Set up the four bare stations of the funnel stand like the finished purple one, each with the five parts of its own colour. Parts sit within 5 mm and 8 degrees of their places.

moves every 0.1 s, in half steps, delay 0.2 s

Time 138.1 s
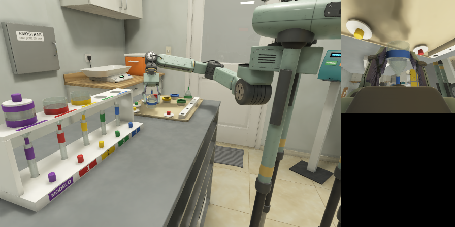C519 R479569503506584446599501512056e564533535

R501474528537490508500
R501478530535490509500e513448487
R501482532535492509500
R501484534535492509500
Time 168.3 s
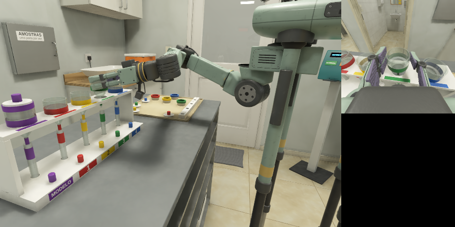C519 R442533422405523520520500598056e517514498

hold
R500506502
R500512502500500498500
R500518502
R502522500
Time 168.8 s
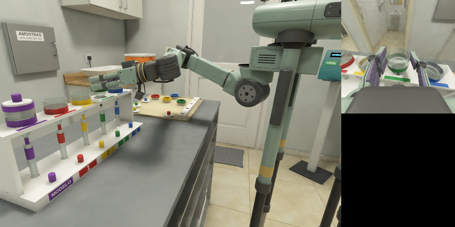C519 R442533422405524520520500598056e517515498

R502522500
R500518500
R498510500
R500504500
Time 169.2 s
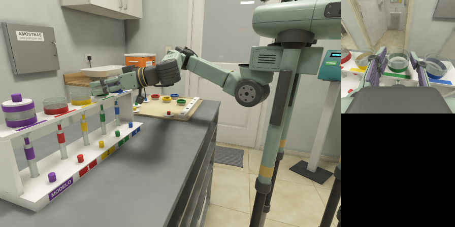C519 R442538422405524520520500598056e516516499

hold
hold
R500500500500500500515
hold
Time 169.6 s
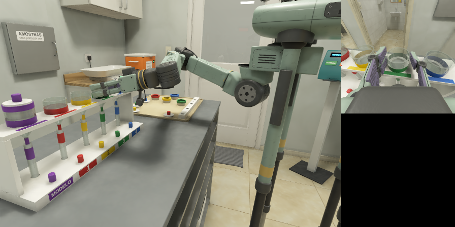C519 R442539422405525520520500598056e516517499

hold
hold
hold
hold
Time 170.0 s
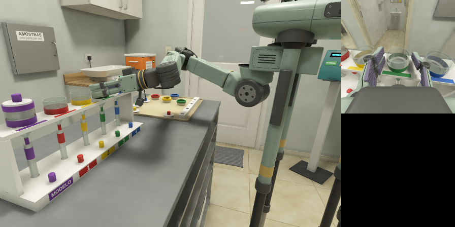C519 R442539422405525520520500598072e516517499

R502496500
R512482497
R527466495
R539454496500500498500
R544450504500502496500
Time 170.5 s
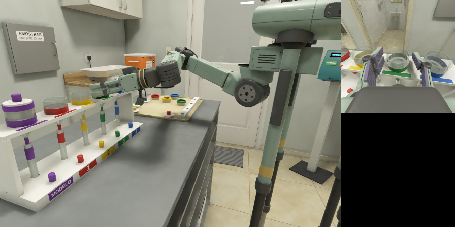C519 R443538422405525520520500598072e516516499

R551452529499504492500e528482525
R559458556497504488500e544494548
R563470578496504484500e558506566
R562480590496506482500e565514573
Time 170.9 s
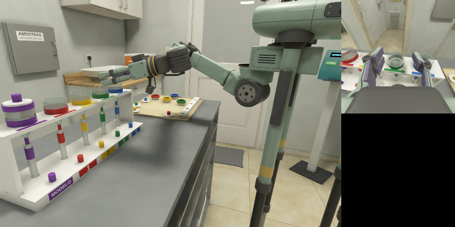C519 R452528423406527521521499598072e520511501

R559492596496506482500e571524573
R555500596496506482500
R555508598494506479500e598512568
R555512598494508479500
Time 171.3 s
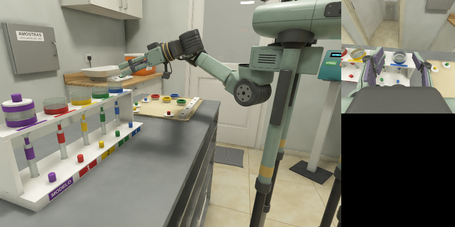C519 R465523441411539522524500597072e533513515

R553518595496508480500e607516556
R553524597494506477500e614522549
R551526599494506477500
R549526593494506479500
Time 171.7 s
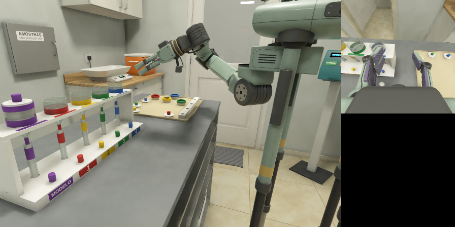C519 R478526463420554524529499596072e561519531

R549530595492508479500
R549532593492508479500e605534518
R551534593494508479500e606528510
R551536593494506479500
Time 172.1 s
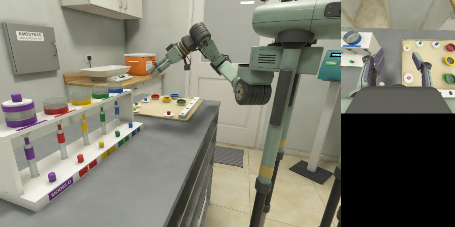C519 R488531481428565524532500595072e575527536

R549540593492506479500
R547544593492506479500
R548544589492506479500e573524489
R548544589492508479500e580510486
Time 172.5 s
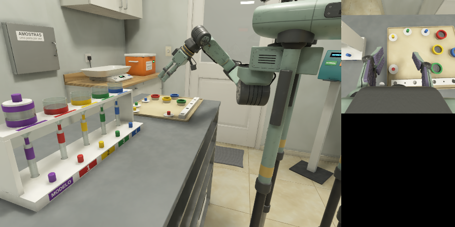C519 R498538500440576523536500593072e595536538

R546544589494508481500e568512484
R546548587494506481500e551524487
R544552585494506481500e541534490
R544556583494506483500e535530487
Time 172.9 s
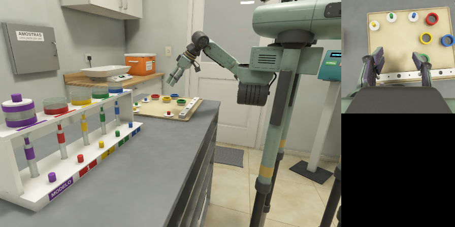C519 R508548519452585521540500592072e610541535

R539562574494504483500e546506484
R536566568493504485500e542496482
R526556545495504489500
R512542521497504494500
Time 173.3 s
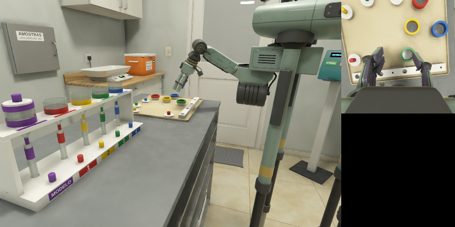C519 R517560536464592517543500590072e619546532

R503524506500502496500
hold
hold
hold
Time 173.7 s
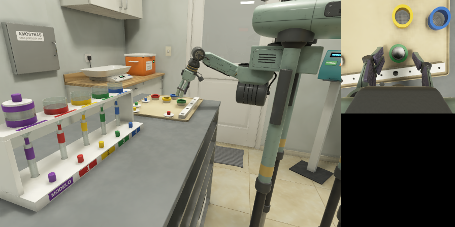C519 R521569542469594515545500589072e623548531

R498520502
R498538502
R500544502
R500538500
